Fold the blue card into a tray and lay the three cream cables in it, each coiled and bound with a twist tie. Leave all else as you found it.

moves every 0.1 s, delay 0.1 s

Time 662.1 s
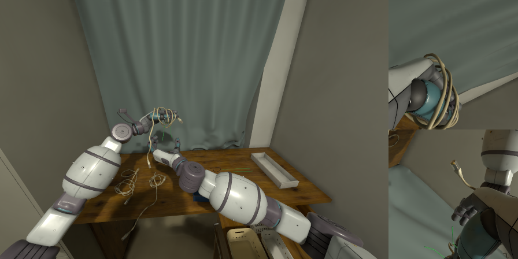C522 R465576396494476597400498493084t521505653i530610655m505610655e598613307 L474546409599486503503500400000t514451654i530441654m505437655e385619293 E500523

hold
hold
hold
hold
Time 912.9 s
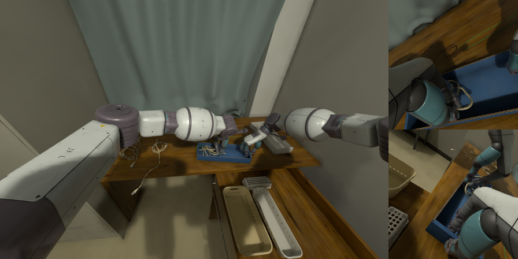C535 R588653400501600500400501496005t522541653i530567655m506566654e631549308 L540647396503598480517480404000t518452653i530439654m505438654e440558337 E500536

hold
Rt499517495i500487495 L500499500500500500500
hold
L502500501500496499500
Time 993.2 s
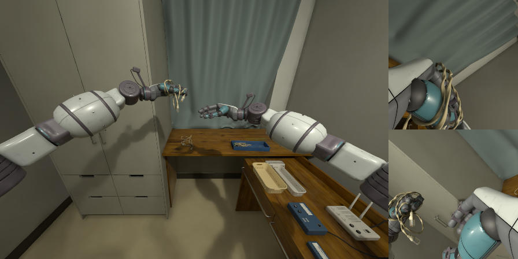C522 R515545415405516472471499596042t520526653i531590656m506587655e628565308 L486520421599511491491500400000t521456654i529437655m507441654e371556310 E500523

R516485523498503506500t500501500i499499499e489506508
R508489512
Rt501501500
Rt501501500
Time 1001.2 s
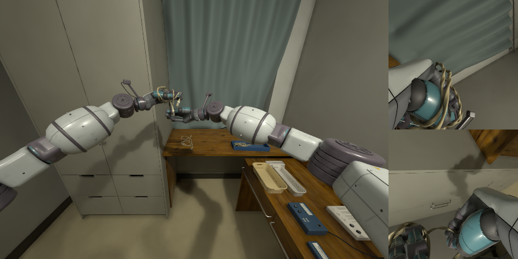C522 R466546420403481485476570567000t522552652i531563654m507560653e602555326 L479525415599493491491500400000t521455654i529437655m507441654e366570303 E500523

R503496534484505494500
R502489533485505495500 L502498499
R501480530486504496500e468471509 L501498499499500500500
R499472526489504496500
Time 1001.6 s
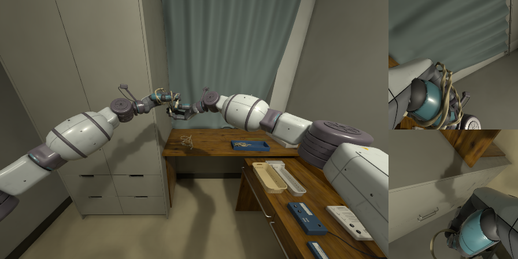C522 R466545433401488496488586550000t521552652i531562654m507560653e591543329 L478526414599490490490501400000t521455654i529436655m507441654e365574302 E500523

R498468521493503496500m500496498
R498466516496503496500 Lm500508495
R499465511501502496500
R499463505506501497500e489475498
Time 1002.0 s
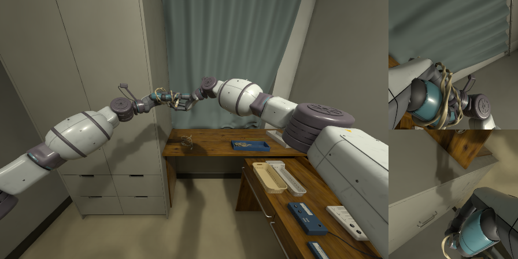C522 R466533443400493501494592540000t521552652i531562654m506560653e579532332 L478525413599489490490500400000t521455654i529436655m506441654e366573302 E500523

R497463498511500497500
R497463493515500497500 L500500499
R497464488519500497500
R497467483521499498500
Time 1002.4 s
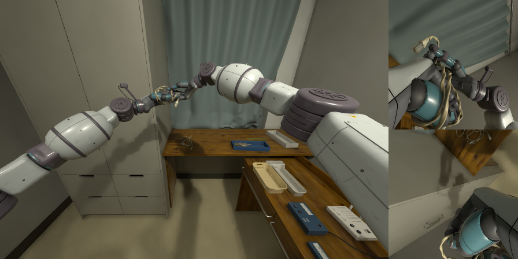C522 R465518443400498501499585552000t520552652i531562654m506560653e577523330 L478525413599490490490500400000t521455654i529436655m505442653e366573302 E500523

R497470478523498498500e526488490
R498472475525497498500e528490489
R497472472527497498500e529490487
R497477472525497498500
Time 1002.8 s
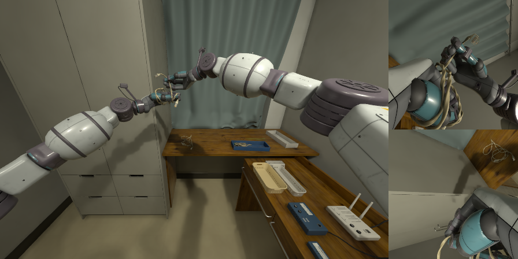C522 R463505434400502499500563577000t520553652i531562654m506560653e587518326 L478525413599490490490500400000t521455654i529436655m505442653e365573302 E500523

R498484481516498499500
R499495493
hold
hold
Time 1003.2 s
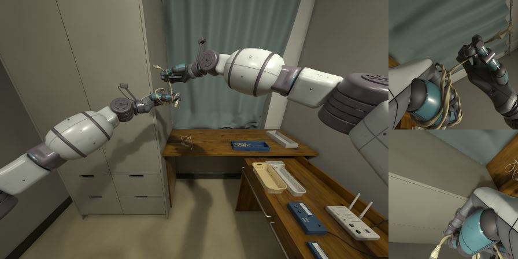C522 R463499426400505497499543590000t520553652i531562654m506560653e594516324 L478525414599490490490500400000t521455654i529436655m505442653e365573302 E500523

hold
hold
hold
hold
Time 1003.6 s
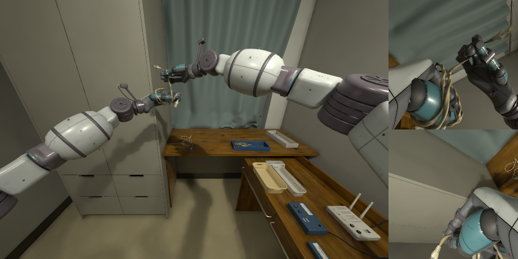C522 R463499426400504497499543590000t520553652i531562654m506560653e594516323 L478525414599490491491500400000t521455654i529436655m505442653e365573302 E500523

hold
hold
hold
hold
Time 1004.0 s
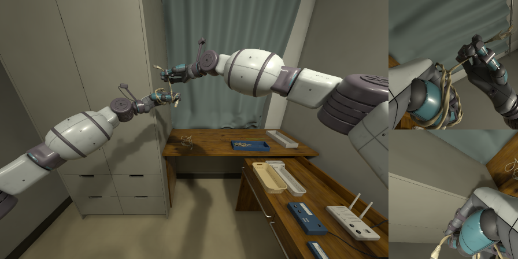C522 R463499426400504497499543590000t520553652i531562654m506560653e594516324 L478525414599490491491500400000t521455654i529436655m505442653e365573302 E500523

hold
hold
hold
hold
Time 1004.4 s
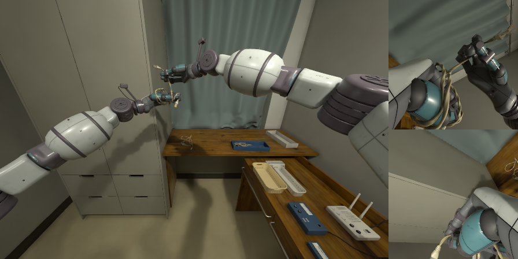C522 R463499426400504497499543590000t520553652i531562654m506560653e594516324 L478525414599490491491500400000t521455654i529436655m505442653e365573302 E500523

R498501487511499499500
R496502474522498498500
R496502466527497498500
R497501466526497498500e520491488
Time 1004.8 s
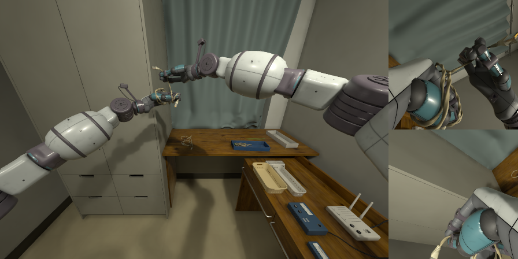C522 R462500421400507496499529596000t520553652i531562654m506560653e598516322 L478525414599490491491500400000t521455654i529436655m505442653e366573302 E500523

R497502474520497498500e514488489
R496502482513498499500e508487491
R497504488510498499500e504485492
R497506487509498499500e505495496
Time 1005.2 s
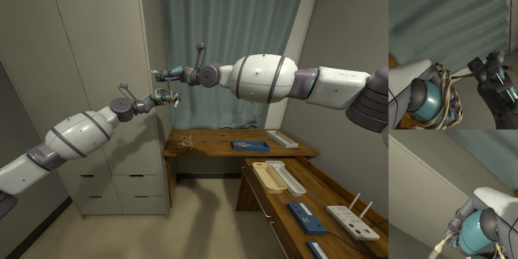C522 R461500411401510496496501600000t520553652i531562654m506560653e604511317 L478525414599490491491500400000t521455654i529436655m505442653e365573302 E500523

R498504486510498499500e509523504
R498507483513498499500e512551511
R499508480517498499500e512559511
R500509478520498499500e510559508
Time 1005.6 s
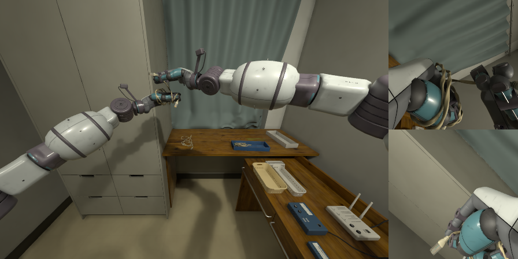C522 R459503405401513495493484598000t520553652i531562654m506560653e608519318 L478525414599490491491500400000t521455654i529436655m505442653e366573302 E500523

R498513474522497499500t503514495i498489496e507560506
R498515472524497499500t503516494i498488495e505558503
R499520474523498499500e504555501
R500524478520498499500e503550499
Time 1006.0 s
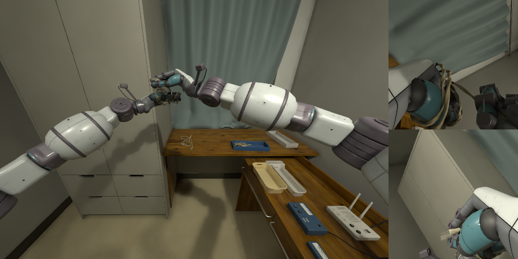C522 R459508394402518497489455589000t520553652i531563654m506560653e611543321 L478525414599490491491500400000t521455654i529436655m505442653e365573302 E500523

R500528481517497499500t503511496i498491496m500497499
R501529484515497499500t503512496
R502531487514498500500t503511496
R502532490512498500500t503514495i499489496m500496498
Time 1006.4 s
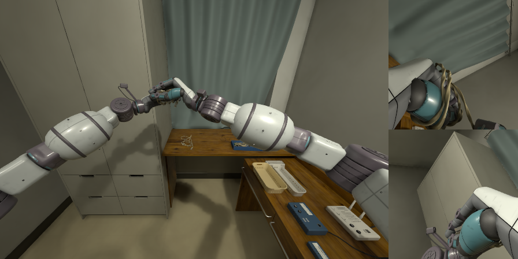C522 R459517387402520499486436575000t520552652i531563654m506560653e612561319 L478525413599490491491500400000t521455654i529436655m505442653e365573302 E500523

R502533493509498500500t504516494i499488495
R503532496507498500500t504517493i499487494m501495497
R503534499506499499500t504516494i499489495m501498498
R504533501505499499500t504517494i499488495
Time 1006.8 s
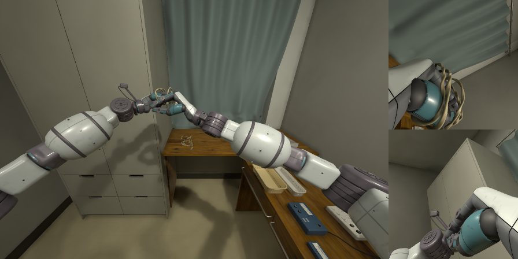C522 R460531383402521501484425564000t520552652i530562654m505560653e613576316 L478525414599490491491500400000t521455654i529436655m505442653e365573302 E500523

R504533503503499500500m500497498
R504534504t503513496i498490496m500498499
R505534505t502504498i499496498m500501500
R505529505t501497500i499500500m500503501
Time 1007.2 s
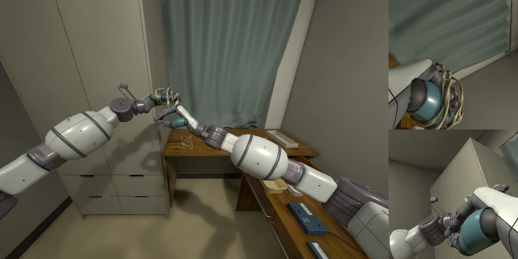C522 R462545384402522501483421559000t520553652i531563654m506561653e613585313 L478525414599490491490500400000t521455654i529436655m505442653e365573302 E500523

R503516503
R500505501m499502501
hold
hold
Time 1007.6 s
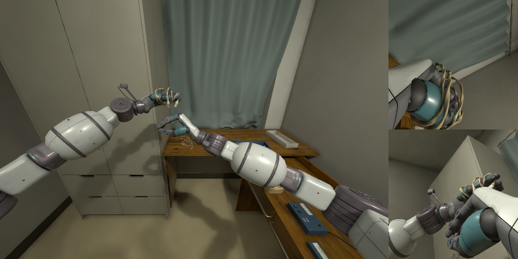C522 R463554385402521501483421559000t520550652i530564655m506564654e613590311 L478525414599490491490500400000t521455654i529436655m505442653e365573302 E500523

hold
R501500500m501499500
R502501501
R515504506494501500500
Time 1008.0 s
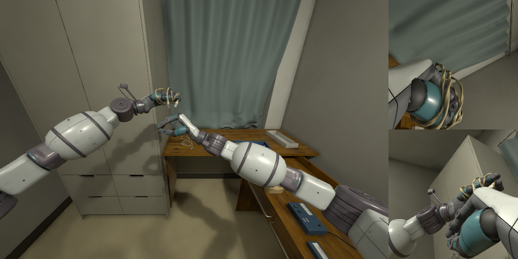C522 R463554385402522501483421559000t519550652i530564655m505564654e613589312 L478525414599490491490500400000t521455654i529436655m505442653e365573302 E500523

R529509513487502501500
R538511517482502502500
R538512519481502502500t501501500
R533510522481503502500
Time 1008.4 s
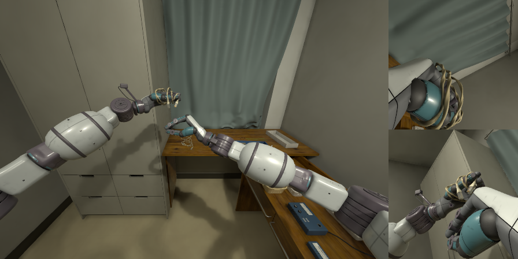C522 R471557389402521500485428568000t520550652i530564655m506563654e621586308 L478525414599489491490500400000t521455654i529436655m505442653e366573302 E500523

R525510525480504502500
R517509529479506502500
R512507533478507503500t502502500
R508506536477508503500
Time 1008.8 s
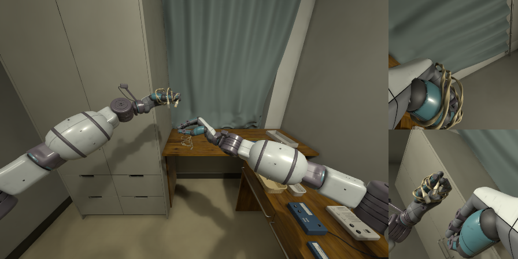C522 R485561400401516500492454588000t519550652i530564655m506563654e626579306 L478525414599490491490500400000t521455654i529436655m505442653e365573302 E500523

R505506538476508503500
R504504539476508503500
R503504537477508503500
R501502524485506501500
